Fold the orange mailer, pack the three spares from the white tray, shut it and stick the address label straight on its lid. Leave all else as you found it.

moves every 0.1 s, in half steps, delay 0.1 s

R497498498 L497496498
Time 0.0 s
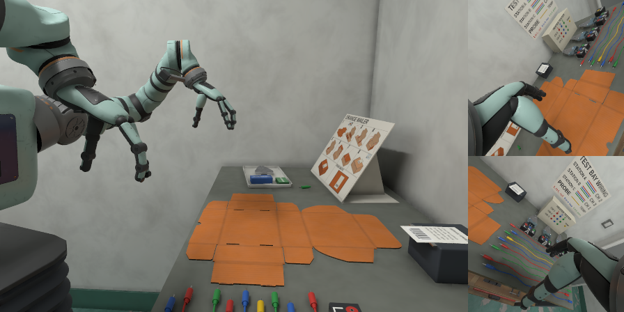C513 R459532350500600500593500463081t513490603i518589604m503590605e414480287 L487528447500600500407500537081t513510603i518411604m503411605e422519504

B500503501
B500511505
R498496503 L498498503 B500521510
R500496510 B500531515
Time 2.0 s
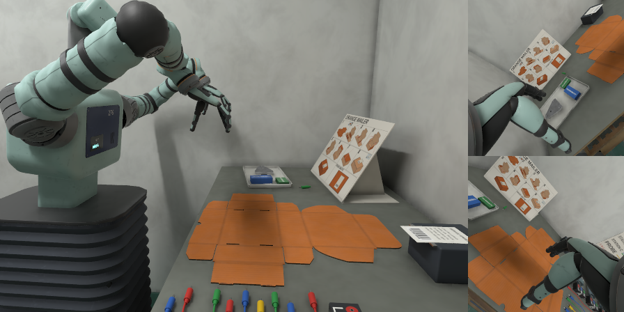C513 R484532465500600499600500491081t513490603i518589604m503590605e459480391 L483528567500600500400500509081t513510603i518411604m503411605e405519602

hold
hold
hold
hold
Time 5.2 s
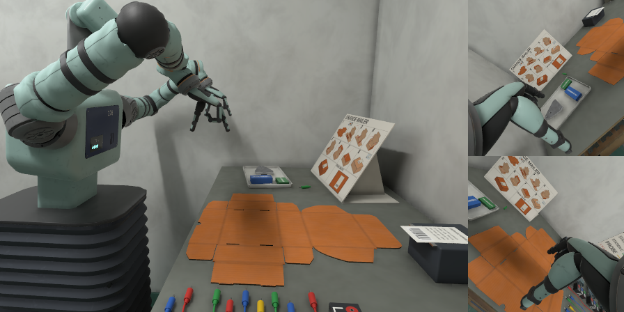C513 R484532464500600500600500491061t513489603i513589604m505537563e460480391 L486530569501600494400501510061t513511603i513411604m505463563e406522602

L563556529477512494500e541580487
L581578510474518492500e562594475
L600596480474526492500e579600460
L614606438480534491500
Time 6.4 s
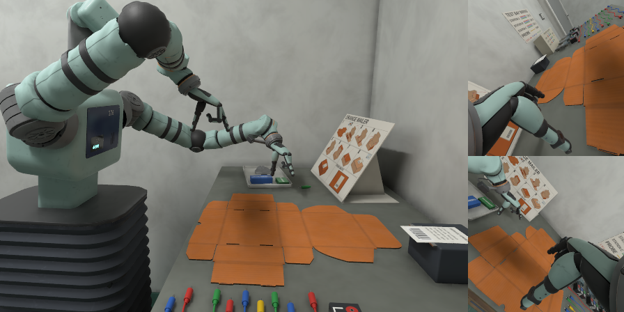C513 R484532464500600500600500491061t513489603i513589604m505537563e460480392 L544577501502598479448519583061t513511603i513411604m505463563e466554555

L509498421512522486500e531480449
L501498460506512492500
L499496487
hold
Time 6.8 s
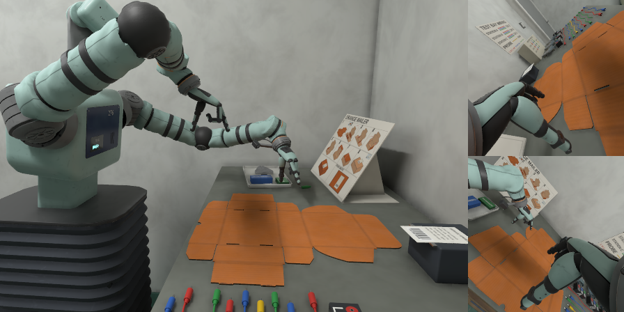C513 R484532464500600500600500491061t513489603i513589604m505537563e460480392 L546578490507599484459517589061t513511603i513411604m505463563e470551548

hold
hold
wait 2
L496494499
L494494498
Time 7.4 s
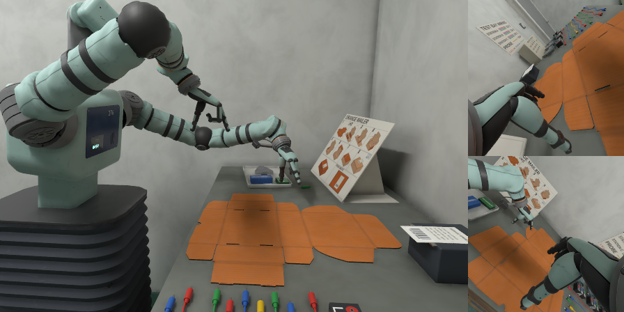C513 R484532464500600500600500491061t513489603i513589604m505537563e460480392 L546578490507598484458517589061t513511603i513411604m505463563e470551548

hold
hold
hold
R496498499502500501500
R492504504504500505500
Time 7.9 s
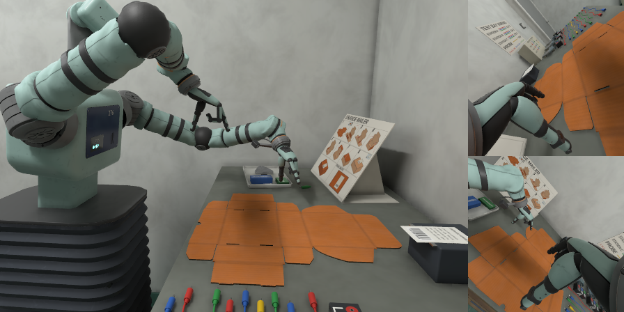C513 R484532464500600500600500491061t513489603i513589604m505537563e460480391 L546577490507598484458517589061t513511603i513411604m505463563e470551549

R485514511509498511500e507514497
R475524519517496521500e507518493
R463532528523496530500e513530492
R452534537530498538500e516538491
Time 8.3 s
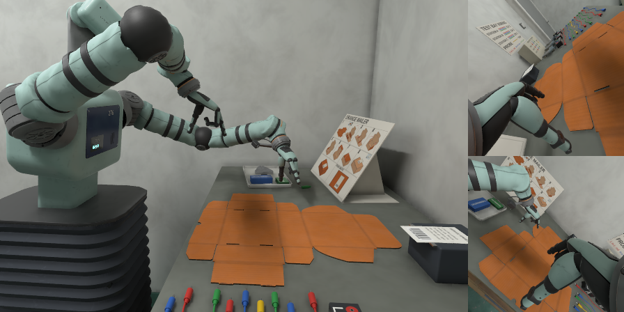C513 R480536468487599509599513494061t513489603i513589604m505537563e461484391 L546577490507598484458517589061t513511603i513411604m505463563e470551549

R441532546538502546500e516544487
R431524554545506558500e516550484
R420510561552510568500e517560483
R420490566558518577500e517570480
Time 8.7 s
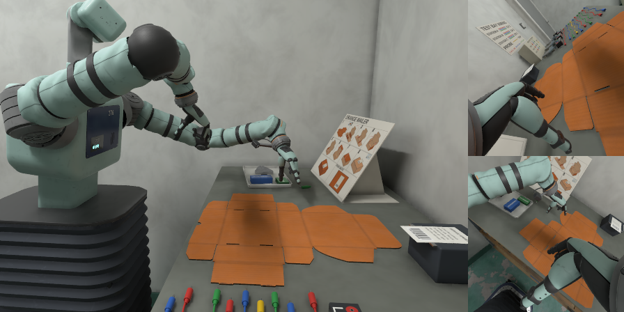C513 R465543480453580537586551501061t513489603i513589604m505537563e465494388 L546577490507598484458517589061t513511603i513411604m505463563e470551549

R426466568562528590500e514576480
R442442565564536601500e510582478
R471416558564546611500e506584475
R514398546562556621500e502590477
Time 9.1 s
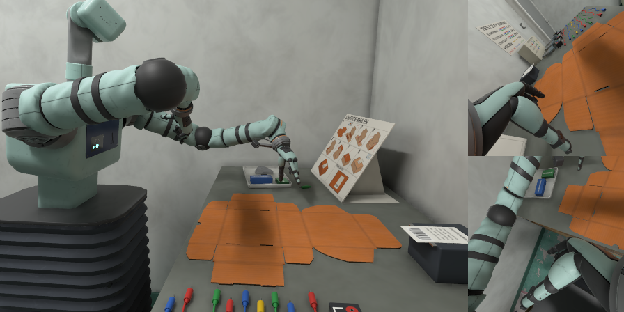C513 R451534495432522570546587517061t513489603i513589604m505537563e467505386 L546577490507598484458517589061t513511603i513411604m505463563e470551549

R566388531560562630500e498592482
R621390512559568636500e494590488
R670406484558570641500e492586494
R697434452563570644500e490580498
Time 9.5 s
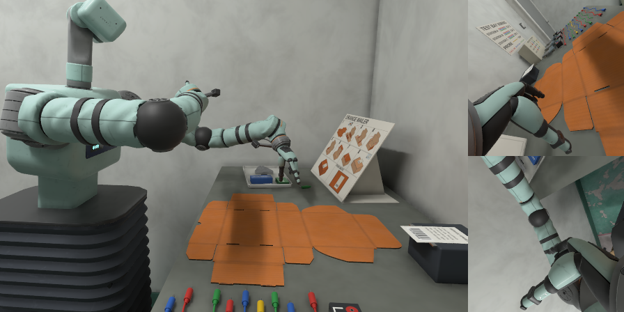C513 R467508503492443581475580554061t513489603i513589604m505537563e467522382 L546577490507598484458517589061t513511603i513411604m505463563e470551549

R706480422563570647500e487578501
R693528398566566644500e485574504
R670576382565564638500e482570505
R638608377565562634500e483566507
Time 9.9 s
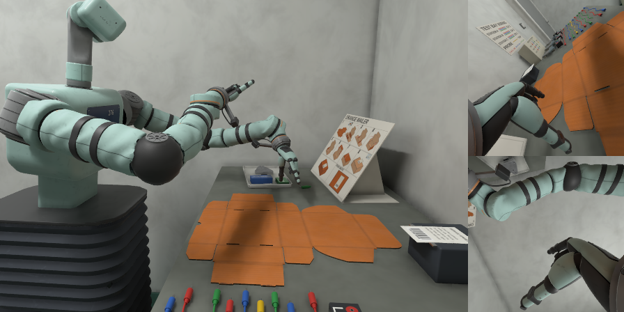C513 R519507482592471525471493596061t513489603i513589604m505537563e463541382 L546577490507598484458517589061t513511603i513411604m505463563e470551549

R602626379564562625500e483558510
R569630387560562613500e484550513
R541626397555562602500e485542514
R514618410551558592500e487538515
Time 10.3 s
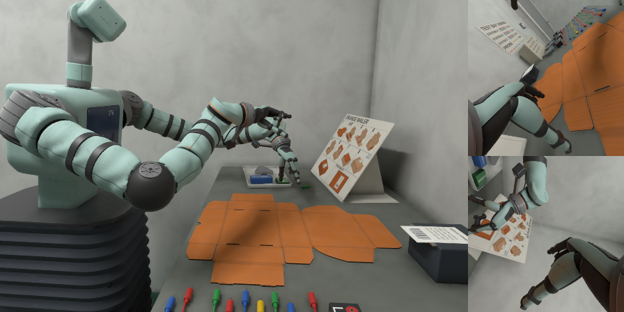C513 R538533458588547491533454582061t513489603i513589604m505537563e460550383 L546577490507598484458517589061t513511603i513411604m505463563e470551549

R495606423543554581500e488534514
R483592434534550573500e491526513
R473578447528542561500
R473564459523536550500
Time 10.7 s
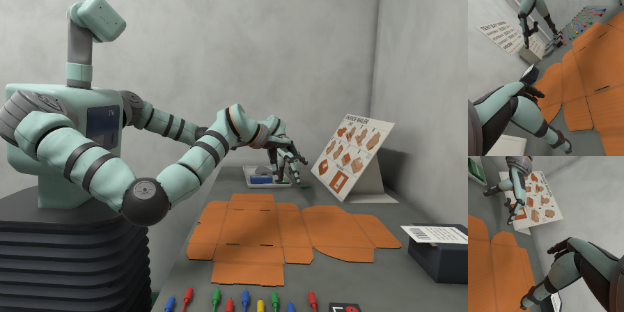C513 R536562440532594491588474539061t513489603i513589604m505537563e457559385 L546577490507598484458517589061t513511603i513411604m505463563e470551549

R473548469517528541500
R477534477510520531500
R483522486505514521500
R490510493503508510500
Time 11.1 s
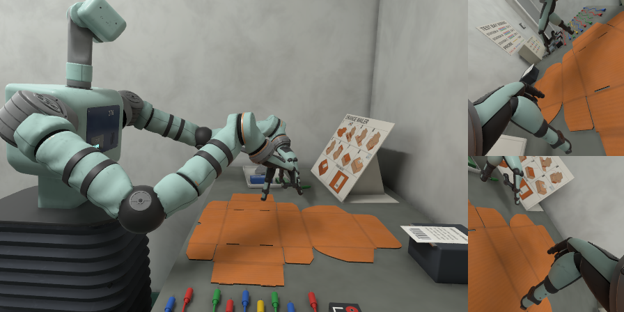C513 R531572434505600499598496521061t513489603i513589604m505537563e455561386 L546577490507598484458517589061t513511603i513411604m505463563e470551549

R495500497502502504500
hold
hold
hold
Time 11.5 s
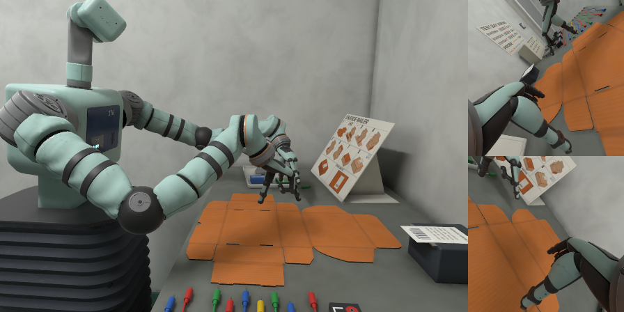C513 R530573433500600500598500518061t513489603i513589604m505537563e455561386 L546577490507598484458517589061t513511603i513411604m505463563e470551549

hold
hold
R496494499
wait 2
R497500500
R496522502 L497500500t500497501i500503501
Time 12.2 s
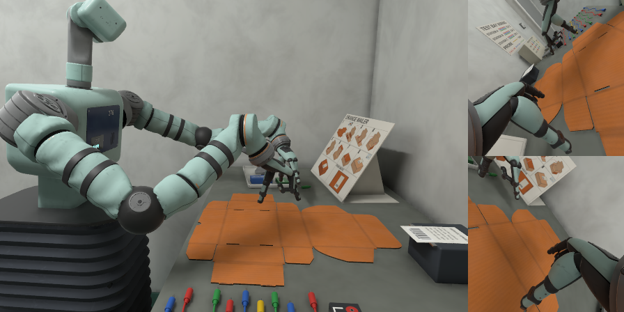C513 R529573433500600500598500518061t513489603i513589604m505537563e455561386 L546577490507598484458517589061t513511603i513411604m505463563e470551549

R496548502 L497506500t500488503i500511503m500500498
R498558503 L498508499t500496501i500504501m501500500
R498560503 L498508499t500493502i500510502m501500500
R496556502 L499508502t500484502i500519501m500500498
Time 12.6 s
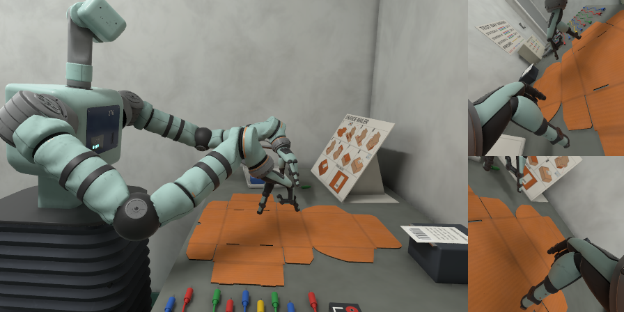C513 R529584434499600500598501518061t513489603i513589604m505537563e452566386 L546579490507598484458517589050t513504605i513418606m505463562e470552548

R496548502500502497500 L499508502t500499499i500501498m500500501
R497538500 L497508500t500502497i500496495m500500501
R497526500500500500500 L496508499t500506495i500493492
R497522500 L497506500t500499493
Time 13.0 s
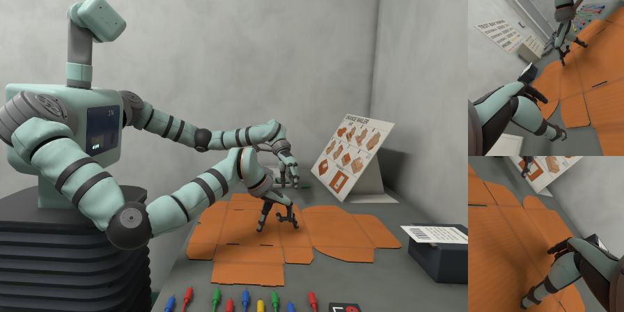C513 R529594434501600500599500517061t513489603i513589604m505537563e449569387 L546582490507598484458517589042t513498605i513425605m505463562e470553548

R498520499 L497508500501500498500t500492500i500507501m500500499
R497520498 L497510500t500500499i500501498m499500500
L501510498t500498495i500504494
L504510498t500499493i500500494
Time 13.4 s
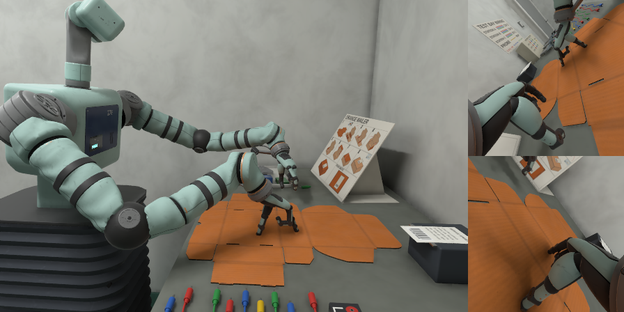C513 R529595435500600500599500517062t512488603i512590603m505537563e449570387 L545584491508598484458517589039t513496602i513427600m505463562e469554547

Rt502502501 L503508500t499497493i499502494
L500508500t500497495i500503496m501500500
L500508500t500496495i500504496
L501508498t500496496i500504498
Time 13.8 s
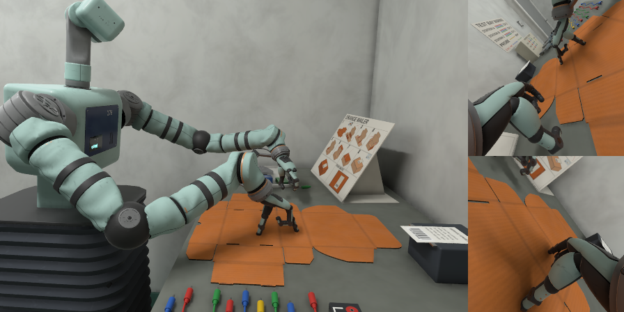C513 R529595435500600500598500517063t512488603i512590603m505537563e449570387 L546587491508598484458517589034t513493594i513430592m505463562e469555547

Ri502498501 L501510498t500495498i500504500
Rt503503501 L500510500t500496499i500505500
L500508500t500495500i500502500
Rt503504501 L501504498t500492499i501507498m500500498
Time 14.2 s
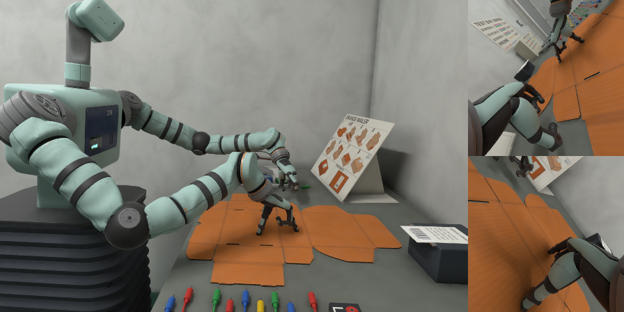C513 R529595435500600500599500517063t512488603i513590604m505537563e449570387 L546589491508598485458517589026t513488591i513436591m506463562e468556547

Lt500499500i500501500m499500500
Lt500499500i500503500
Rt503505502 Lt501502500i500498501m500500501
hold
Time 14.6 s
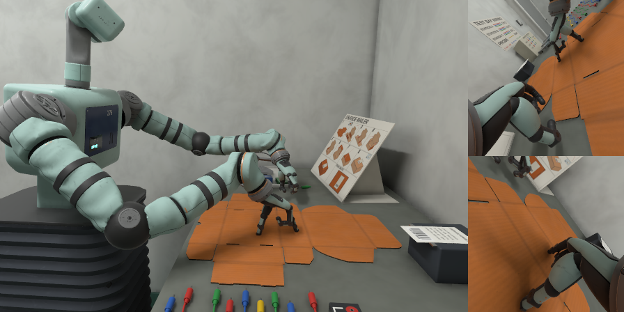C513 R529595435500600500598500517063t512488602i513590604m505537563e449570387 L546590491508598485458517589021t513484591i514439591m505463562e468556546

Rt503506502i502497501
L503498500
hold
hold
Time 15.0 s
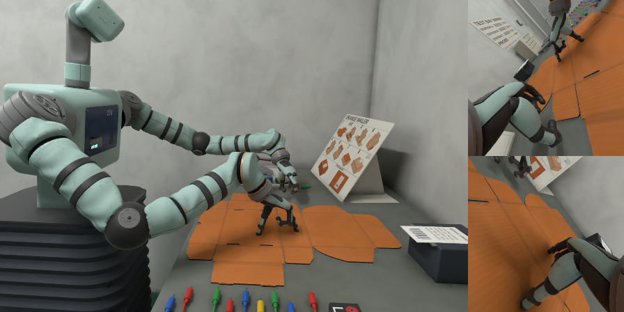C513 R529595435500600500598500517063t513488603i513590603m505537563e449570387 L546590491508598484458517589022t514485590i514437591m505463562e469556546

L501500498
Rt502507502i501496502
hold
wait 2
Rt503508502i501495501 L500516500
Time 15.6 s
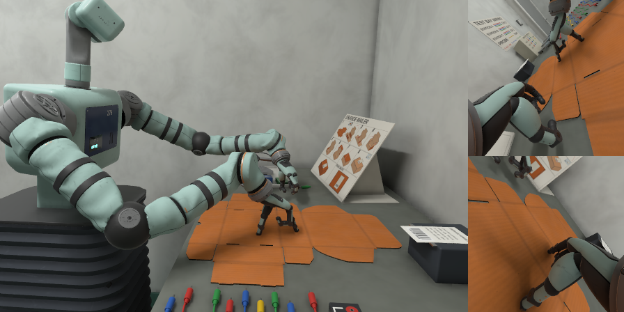C513 R529595435500600500599500517063t513488603i513590604m505537563e449570387 L546590491508598484458517589022t514485590i514437591m505463562e469556546

L500532500
L501534498
Rt503509502 L502530497
Ri501494502 L501520496
